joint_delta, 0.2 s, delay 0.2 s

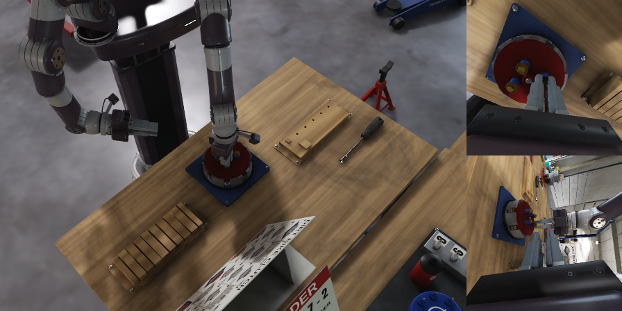R joints 53 43 80 67 -106 -76 81, 315 -179 1039, 56 81 -19, 12 15 98, 12. L joints -28 64 25 58 0 33 -119, 483 -32 956, 0 1 -100, 54 -84 -1, 10. Torso joints 930. Base. Camera 1194 -457 2173, -48 30 -82, 56 83 -2

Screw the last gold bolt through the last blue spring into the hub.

L500502499499497501283490 B500500500
